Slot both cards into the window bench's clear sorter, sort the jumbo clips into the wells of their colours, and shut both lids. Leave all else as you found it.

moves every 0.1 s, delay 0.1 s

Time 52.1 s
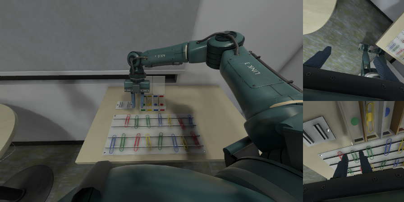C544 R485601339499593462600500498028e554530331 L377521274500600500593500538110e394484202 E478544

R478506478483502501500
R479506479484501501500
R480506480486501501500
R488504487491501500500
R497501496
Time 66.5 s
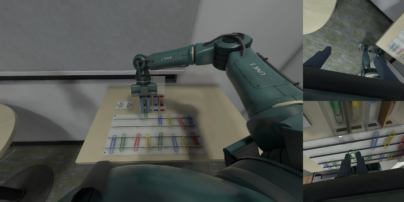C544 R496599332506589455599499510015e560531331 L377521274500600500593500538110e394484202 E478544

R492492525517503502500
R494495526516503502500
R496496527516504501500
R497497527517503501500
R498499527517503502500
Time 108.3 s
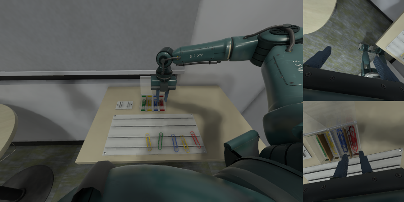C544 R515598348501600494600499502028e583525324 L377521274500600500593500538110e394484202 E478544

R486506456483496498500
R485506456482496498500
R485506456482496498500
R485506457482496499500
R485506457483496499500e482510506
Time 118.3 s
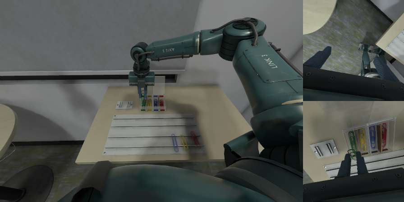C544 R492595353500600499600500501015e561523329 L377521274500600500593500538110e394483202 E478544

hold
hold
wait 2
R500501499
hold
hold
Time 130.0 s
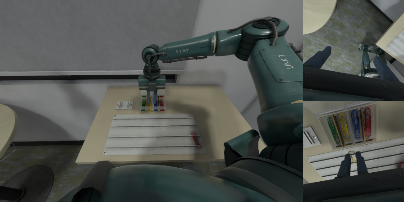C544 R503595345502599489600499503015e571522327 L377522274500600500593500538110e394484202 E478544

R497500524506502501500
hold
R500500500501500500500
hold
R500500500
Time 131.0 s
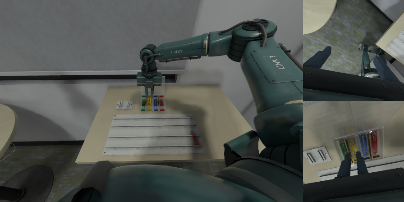C544 R500599356500600500600500501015e568524328 L377521274500600500593500538110e394484202 E478544

R499509500
R500503500
hold
R502498499
R507488492498499500500
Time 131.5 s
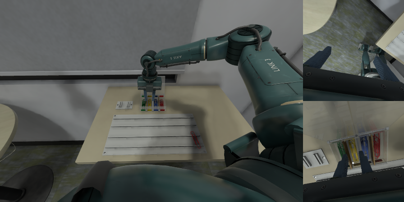C544 R500603356500600500600500501028e567526329 L377521274500600500593500538110e394484202 E478544

R515480483496499500500
R525488473492498499500
R532500466487497499500e529499491
R535505463485497498500e531504490
R535505463485497498500e529508490
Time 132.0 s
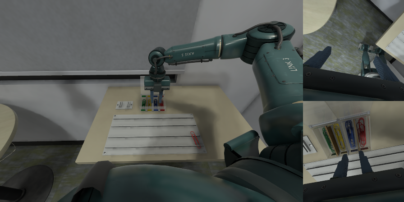C544 R511599345501599488600500504028e578524326 L377521274500600500593500538110e394484202 E478544

R535506462485497498500e530509488
R535506462485497499500e528509487
R535505462484497499500e527509486
R535505462484497498500
R536506462485497498500
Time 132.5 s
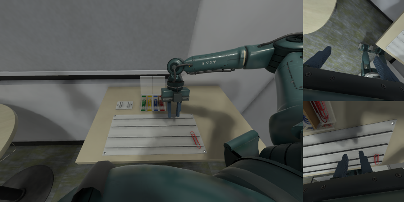C544 R530602324504592460600500510028e594529319 L377522274500600500593500538110e394484202 E478544

R535506463485497498500
R532505466486497499500
R527504471488497499500
R516502482493498499500
hold
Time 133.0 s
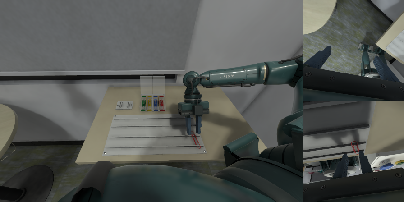C544 R548604305509578438599500515028e607536309 L377522274500600500593500538110e394484202 E478544

R500500500
hold
R500501501
R500508501
R500514500
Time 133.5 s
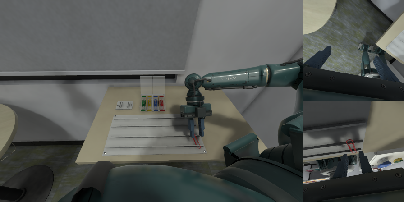C544 R549605303510577437599500516028e608536309 L377522274500600500593500538110e394484202 E478544

R499515500
R499511500
R500506500
hold
hold
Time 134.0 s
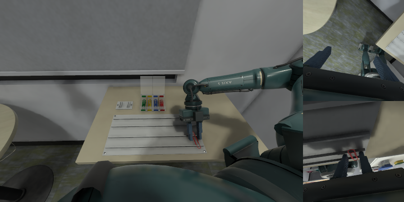C544 R549611303510577437599500516028e606538310 L377522274500600500593500538110e394484202 E478544

R500500501500500500485
hold
R500500500
hold
R500498500500500499497
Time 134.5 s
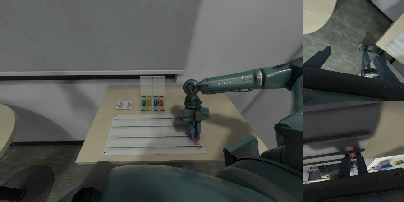C544 R549611303510577437599500516015e606538310 L377522274500600500593500538110e394484202 E478544

R497485504501500500500
R492473510503500500500
R481474522509502501500
R471482534515503501500e485484512
R466489540518504501500
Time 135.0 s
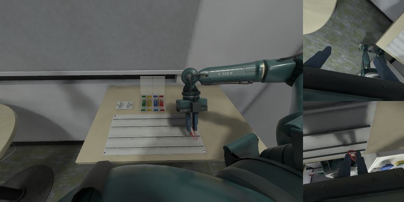C544 R543601311508583445599499514015e605535311 L377522274500600500593500538110e394484202 E478544

R465491541518504502500
R466492541518504502500
R467493542518504502500e475487514
R470494545518504502500
R476496547518504502500
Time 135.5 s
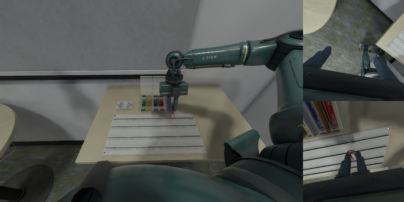C544 R525596334503597475600498506015e592527319 L377521274500600500593500538110e394484202 E478544

R482498547517504502500
R488499543515503502500
R495500526510502501500
hold
hold
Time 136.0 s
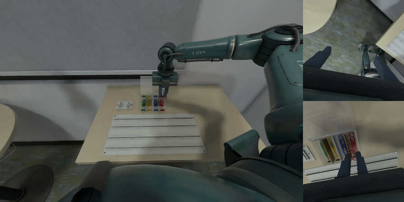C544 R517595353500600500600500501015e585525323 L377521274500600500593500538110e394484202 E478544

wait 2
R500500500
R500505500
R499513499e497503502
R500518499e497503502
R500517500
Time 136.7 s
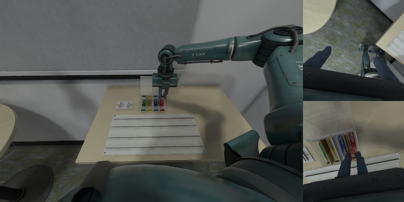C544 R517598353500600500600500501015e584526323 L377521274500600500593500538110e394484202 E478544

R500513500500500500513
hold
hold
hold
R499494500500502501500
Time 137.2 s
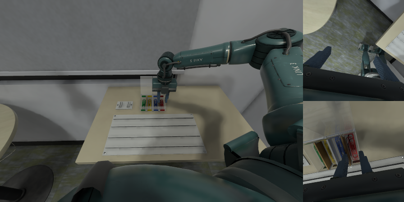C544 R517603353500600500600500501028e583528324 L377522274500600500593500538110e394484202 E478544

R498484501501506501500
R497479501502511502500
R496482501502515503500
R495485502502517503500
R493487503502517503500
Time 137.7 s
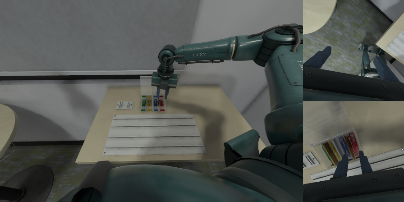C544 R516596354497600503599503485028e585525323 L377522274500600500593500538110e394484202 E478544

R492487504503517503500
R492487504503517503500
R492487504503518503500e497491499
R492488505503517503500e496490499
R492489506502517503500
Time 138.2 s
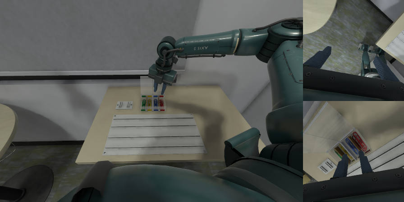C544 R512588356493599510588511454028e584521322 L377521274500600500593500538110e394484202 E478544

R492489507502517503500
R492489509503518503500
R493490510503518503500
R494491511503517503500
R495492512503517503500
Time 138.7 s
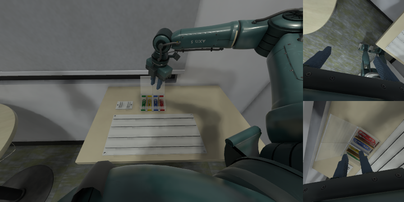C544 R508582360492598518567519428028e581518323 L377521274500600500593500538110e394484202 E478544

R495494514503517503500
R495496514503517503500
R497497515503517503500
R498498515503517503500
R498499516503517503500
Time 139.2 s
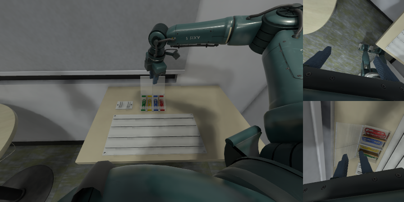C544 R505579368494596526539527412028e577516324 L377521274500600500593500538110e394483202 E478544

R498500516503518503500e490496502
R499501516503518503500
R499500516503517503500
R500501511502513502500
R500501505501506501500
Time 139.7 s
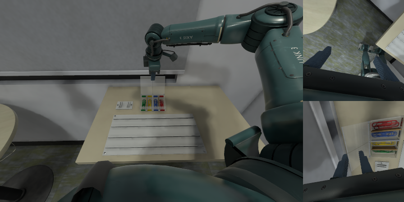C544 R504579377499594534503534406028e571516325 L377522274500600500593500538110e394484202 E478544

hold
R500500500
hold
R500505501
R500513503
R500514496
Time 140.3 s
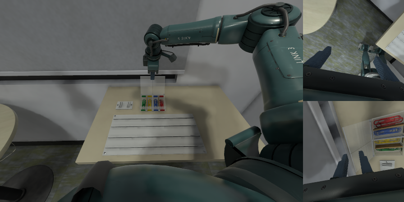C544 R504580378500594534501534406028e571516326 L377522274500600500593500538110e394484202 E478544

R500505481
R501498470
R502498466
R501501466499500499500e508493495
R501506468e505494496
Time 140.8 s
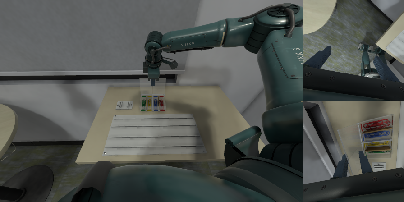C544 R505583367499594535501535406028e575516324 L377522274500600500593500538110e394484202 E478544

R501514470
R500519473
R500524476
R500528481
R500528483
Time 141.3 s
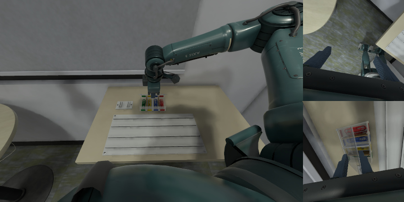C544 R505591352500594534501534406028e576516324 L377521274500600500593500538110e394483202 E478544

R500524484
R501518485
R501512487
R500509491
R500510495
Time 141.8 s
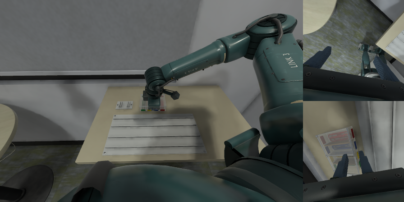C544 R505602343500594534501534406028e574521326 L377521274500600500593500538110e394483202 E478544

R500512498e496503502
R500515499e495503502
R500517499
R500519499
R500520499
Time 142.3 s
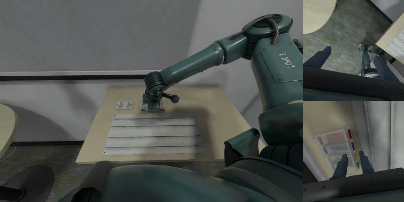C544 R504604343499593538501538407030e572521327 L377521274500600501593500538110e394484203 E478544

R500520499
hold
hold
hold
hold
R500499499
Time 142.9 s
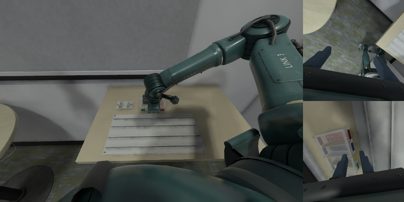C544 R504605343500592539501539408030e572521328 L377521274500600501593500538110e394484203 E478544

R498480497
R490464488
R482461475498500500512
R475470467e474478499
R472481464e466482500
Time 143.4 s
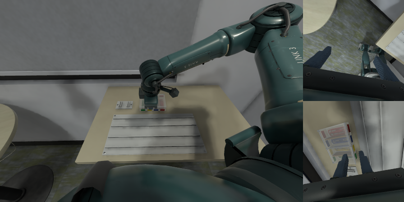C544 R500592337500594534501534406029e571515325 L377521274500600500593500538110e394483203 E478544

R473486465e464485499
R477488470
R487493483500500500500
R496499494
hold
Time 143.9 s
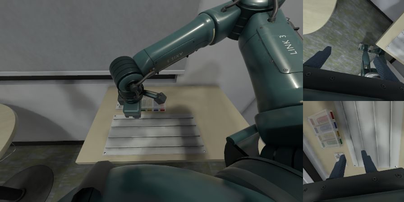C544 R488584321500594534501534406040e555508325 L377522274500600500593500538110e394484202 E478544

hold
hold
hold
hold
hold
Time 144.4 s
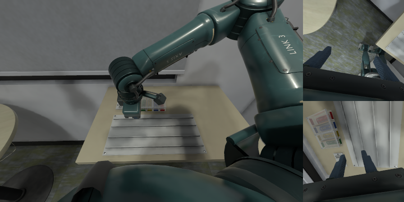C544 R488585320500594534501534406040e555508324 L377522274500600500593500538110e394484202 E478544

hold
hold
hold
hold
hold
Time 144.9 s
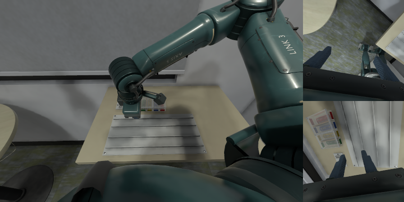C544 R488585320500594534501534406040e555508324 L377522274500600500593500538110e394484202 E478544

done
